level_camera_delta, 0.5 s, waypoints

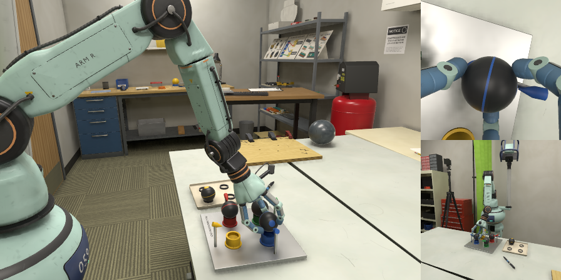R 151 444 671, 50 86 -9, -9 -6 -99, 49, tips 0 -34 147, 27 16 146, -28 16 146. Base. Camera 522, -1 29 96, 100 2 0

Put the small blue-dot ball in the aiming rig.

R500514496500500500485t500509498i489493496m512494496 B500500500
